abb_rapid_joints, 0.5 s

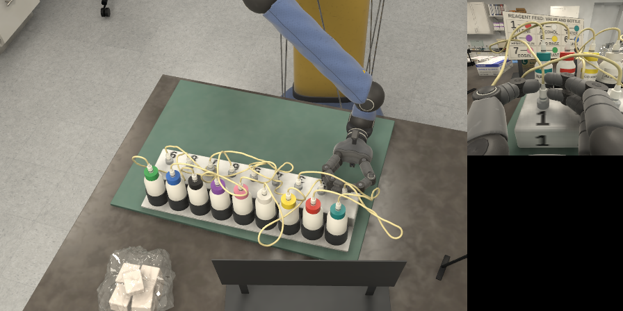R joints 89 -1 -131 75 -57 -81 -79, 1043 34 104, 98 -21 0, -21 -98 -6, 8, tips 0 -20 158, 15 7 160, -15 14 160. Torso joints 785. Base. Camera 2120 -38 1548, -63 -13 -77, -10 99 -8
MoveAbsJ [89.0,-0.6,-130.9,75.1,-57.5,-81.4,-79.2], vmax, fine, tool0;
g_MoveTo 8.0;
Set_thumb [0.0,-19.8,158.4];
Set_index [15.2,7.4,160.0];
Set_middle [-15.2,14.0,160.1];
Set_torso [785.3];
Set_base [0.0,0.0,0.0];

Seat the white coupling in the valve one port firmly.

g_MoveTo 0.5;
Set_thumb [0.0,-4.4,151.0];
Set_index [15.2,-3.9,154.2];
Set_middle [-15.2,2.8,154.7];
